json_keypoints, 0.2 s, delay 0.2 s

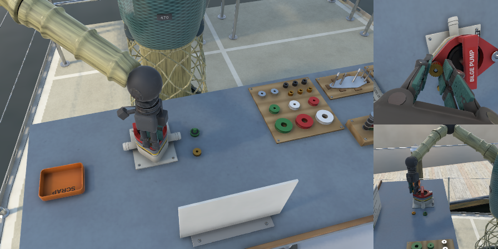R 755 -68 122, 0 -1 -100, -94 33 -1, 25. Base. Camera 1305 -17 879, -62 6 -78, 10 100 0
{"arm": {"points": [754.6, -67.8, 242.1, 776.2, -75.9, 122.2, 733.8, -61.0, 122.0]}, "base": [0.0, 0.0, 0.000]}

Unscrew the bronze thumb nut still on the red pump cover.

{"arm": {"points": [754.6, -68.9, 242.6, 763.9, -63.8, 122.7, 746.7, -74.0, 122.5]}}
